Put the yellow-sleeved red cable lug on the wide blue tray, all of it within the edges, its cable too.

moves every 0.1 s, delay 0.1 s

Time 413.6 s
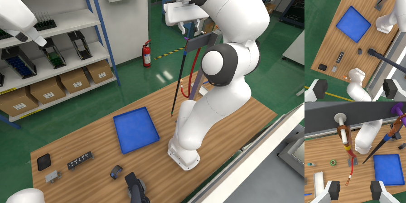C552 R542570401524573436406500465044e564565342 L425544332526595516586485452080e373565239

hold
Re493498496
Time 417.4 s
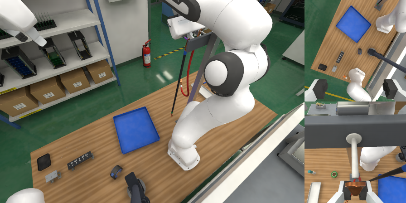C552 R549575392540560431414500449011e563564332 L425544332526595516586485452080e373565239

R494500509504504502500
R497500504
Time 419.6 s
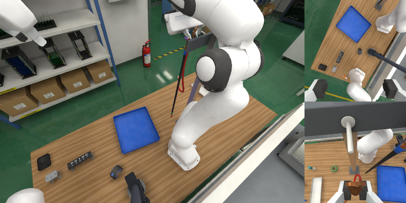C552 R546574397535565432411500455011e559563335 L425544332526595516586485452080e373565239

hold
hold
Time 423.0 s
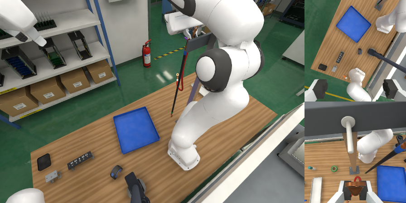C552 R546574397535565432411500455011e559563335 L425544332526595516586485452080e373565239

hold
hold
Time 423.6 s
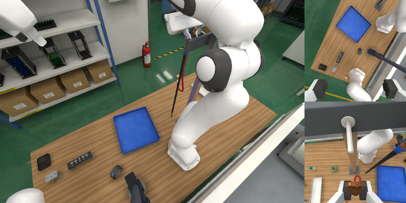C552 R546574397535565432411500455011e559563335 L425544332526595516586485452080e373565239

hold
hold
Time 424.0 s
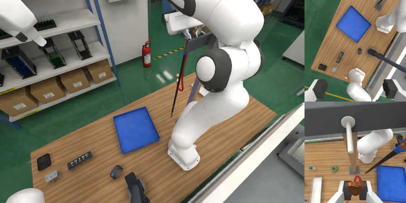C552 R546574397535565432411500455011e559563335 L425544332526595516586485452080e373565239

hold
hold
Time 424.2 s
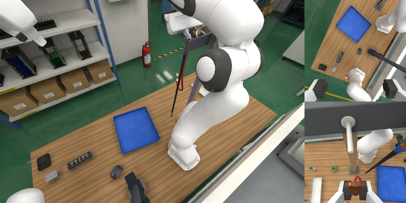C552 R546574397535565432411500455011e559563335 L425544332526595516586485452080e373565239

hold
hold
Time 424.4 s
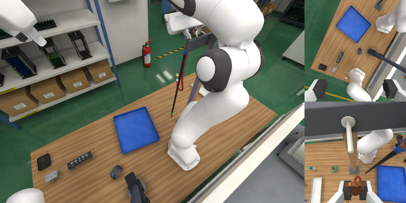C552 R546574397535565432411500455011e559563335 L425544332526595516586485452080e373565239

hold
hold
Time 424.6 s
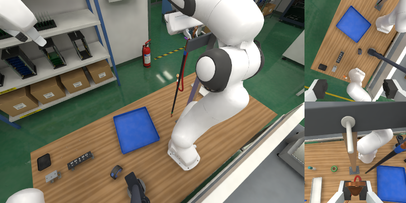C552 R546574397535565432411500455011e559563335 L425544332526595516586485452080e373565239

hold
hold
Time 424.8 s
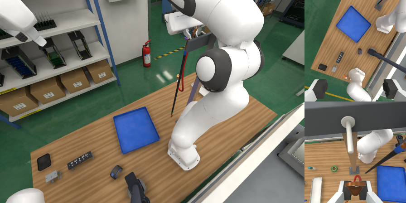C552 R546574397535565432411500455011e559563335 L425544332526595516586485452080e373565239

hold
hold
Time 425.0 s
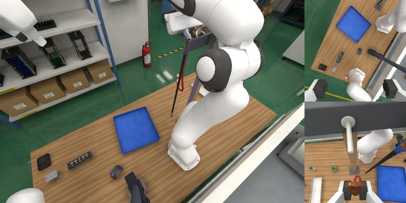C552 R546574397535565432411500455011e559563335 L425544332526595516586485452080e373565239

R491499501501504501500
R482498501502509501500
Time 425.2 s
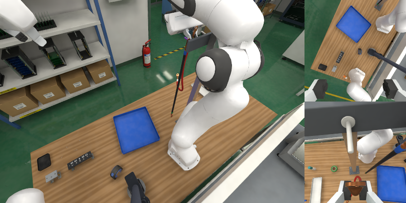C552 R546574397535565432411500455011e559563335 L425544332526595516586485452080e373565239

R474498501504514501500
R468498501505517502500
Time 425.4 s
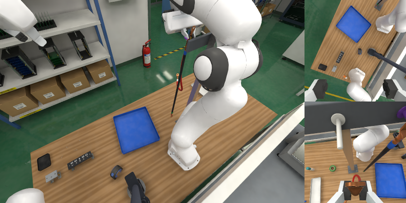C552 R542574397530566431408501461011e557563336 L425544332526595516586485452080e373565239

R465498501505518503500
R465500501505519502500
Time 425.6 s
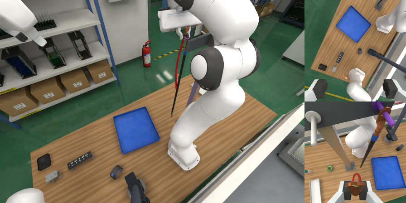C552 R535574397520569431404501473011e555563336 L425544332526595516586485452080e373565240

R466501500506519502500
R466502499506519502500
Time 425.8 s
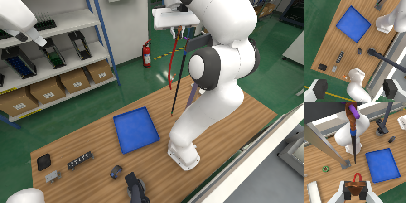C552 R527574397510572431401501487011e554563336 L425544332526595516586485452080e373565239

R466503498506519501500
R467504497505519501500
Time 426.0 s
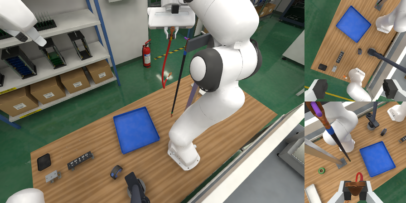C552 R519574397500575434400501501011e555562334 L425544332526595516586485452080e373565240

R468506496505519501500
R468507496506519500500
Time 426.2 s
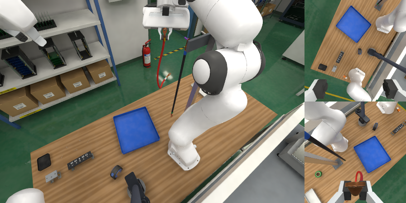C552 R512576396491577437401501516011e557563331 L425544332526595516586485452080e373565239

R469508495506519499500
R470509494505519499500
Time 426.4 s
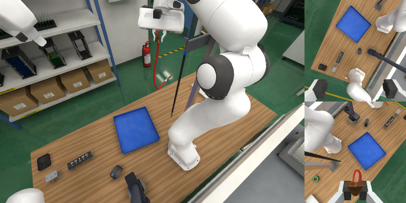C552 R505577396483580442405501530011e559563327 L425544332526595516586485452080e373565240

R471511493505519499500
R472512493505519499500
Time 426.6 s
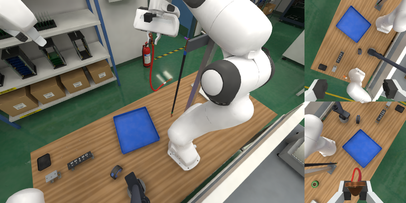C552 R498579394476582448410501544011e561563323 L425544332526595516586485452080e373565240

R474513492504519499500
R475514491504519498500
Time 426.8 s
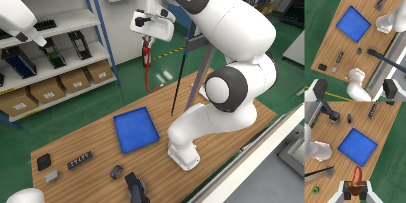C552 R491582393470584454417501556011e562564318 L425544332526595516586485452080e373565240

R476515491504519498500e503506473
R477516490504519498500
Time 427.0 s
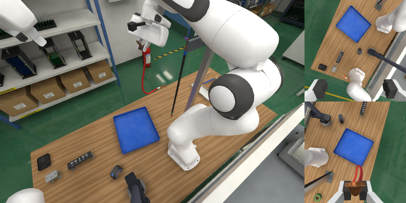C552 R486586391465585461426501568011e564565313 L425544332526595516586485452080e373565239

R479517490503520498500
R480518490503520498500
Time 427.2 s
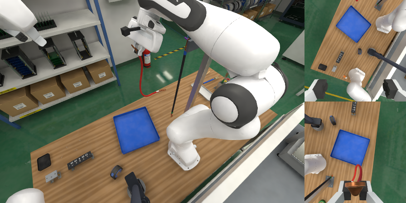C552 R481589389462587468437501578011e564567308 L425544332526595516586485452080e373565240

R482518489502519498500
R484518489502519498500
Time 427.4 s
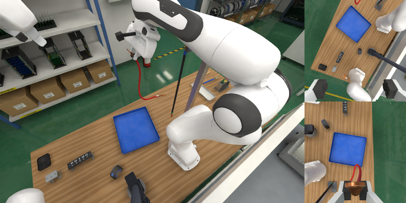C552 R476593387459588476450501587011e564568303 L425544332526595516586485452080e373565239

R485518489502519498500
R486519489502519498500
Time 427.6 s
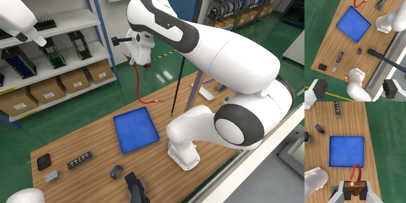C552 R472598384457589483464501593011e564570298 L425544332526595516586485452080e373565240

R488519490501519498500
R489518490501519498500
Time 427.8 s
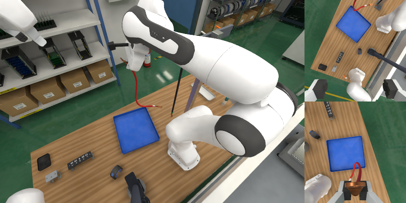C552 R469602382457590490478501598011e564572293 L425544332526595516586485452080e373565240

R490518490501518498500
R492518491501518498500e493512478
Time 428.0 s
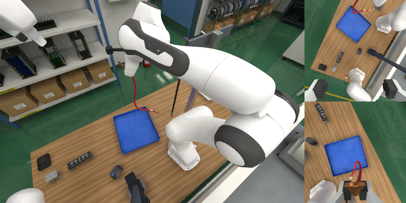C552 R466606380457590496493501600011e563575289 L425544332526595516586485452080e373565239

R493518491500519498500
R494517491500519498500
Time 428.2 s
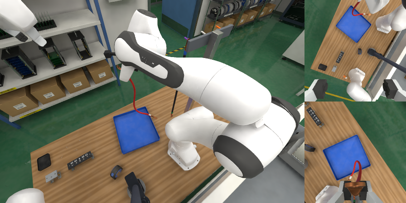C552 R465610378459591503507500600011e562577284 L425544332526595516586485452080e373565239

R496516492500519499500
R497515492500519499500
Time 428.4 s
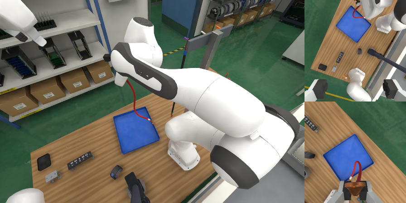C552 R463614376461592509523500597011e560580280 L425544332526595516586485452080e373565240

R497514493500518499500
R498514494500518499500
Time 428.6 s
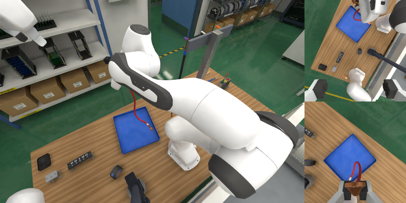C552 R462618374463592514538501593011e559583276 L425544332526595516586485452080e373565240

R499514494499518499500e489514483
R499513494499518499500
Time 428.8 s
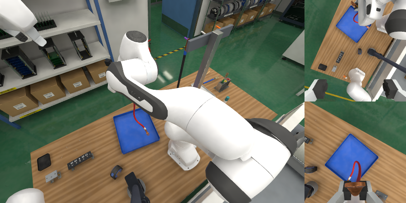C552 R462621373466592520551500586011e557586272 L425544332526595516586485452080e373565239

R500511495499518499500
R501511495499519499500
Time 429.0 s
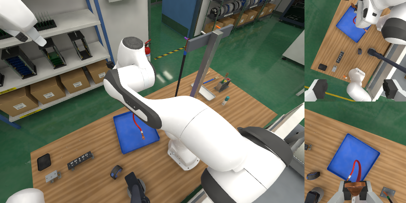C552 R461624371470592524563501578011e554589268 L425544332526595516586485452080e373565240

R501511496499519499500
R502510496500518499500
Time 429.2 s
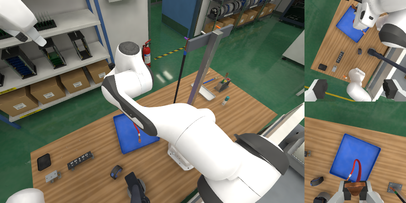C552 R462627370474593527574501567011e552592265 L425544332526595516586485452080e373565239

R502508497499516499500e488513490
R502507498499514499500
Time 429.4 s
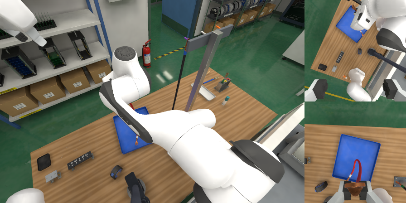C552 R462629370479593531583500555011e550596263 L425544332526595516586485452080e373565239

R502505499499512499500
R502503499499510500500
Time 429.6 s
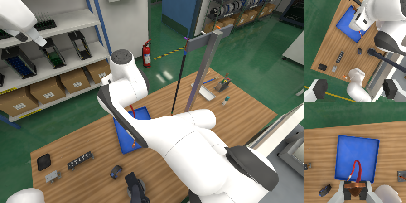C552 R463631369483593533589500545011e547598261 L425544332526595516586485452080e373565240

R501503499499507500500
R501502499499504500500
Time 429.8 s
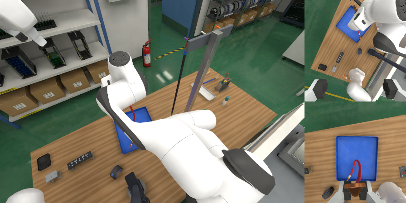C552 R463632369486593533593500538011e546600260 L425544332526595516586485452080e373565239

R501500499500502500500
R500500500500501500500
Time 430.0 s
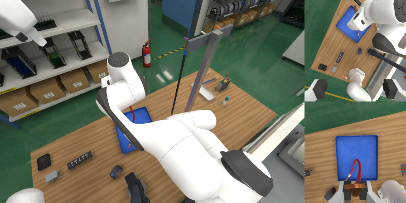C552 R463633369487593533594501534011e545600259 L425544332526595516586485452080e373565239

hold
hold
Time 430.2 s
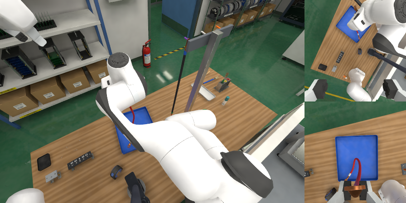C552 R463633369487593534594500534011e545601259 L425544332526595516586485452080e373565239

hold
hold
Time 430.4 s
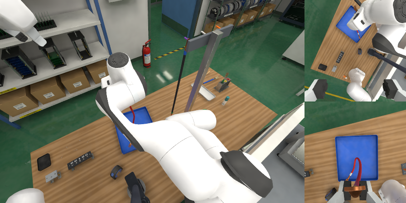C552 R463633369487593534594500534011e545600259 L425544332526595516586485452080e373565239

hold
hold
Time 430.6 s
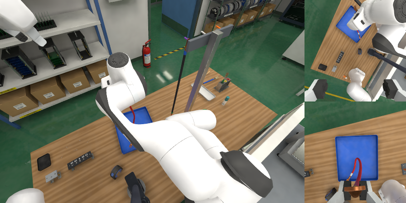C552 R463633369487593534594500534011e545600259 L425544332526595516586485452080e373565239

hold
hold
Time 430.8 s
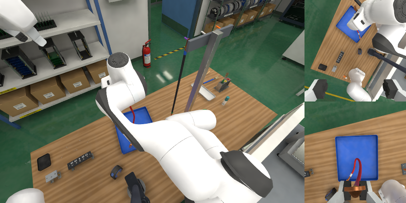C552 R463633369487593534594501534011e545600259 L425544332526595516586485452080e373565239

hold
hold
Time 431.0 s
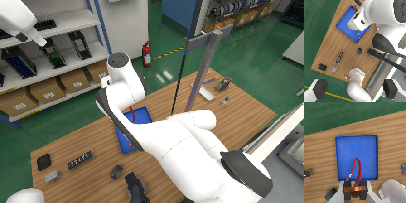C552 R463633369487593534594501534011e545600259 L425544332526595516586485452080e373565239

hold
hold
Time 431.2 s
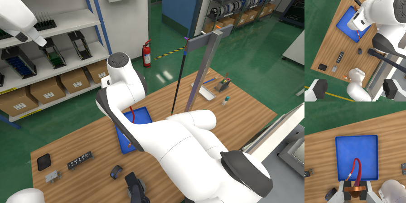C552 R463633369487593534594501534011e545600259 L425544332526595516586485452080e373565239

hold
hold
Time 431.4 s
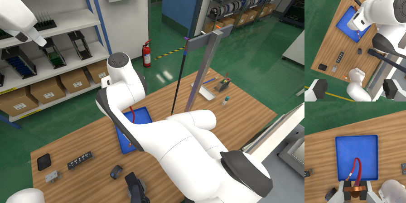C552 R463633369487593534594501534011e545600259 L425544332526595516586485452080e373565239

hold
hold
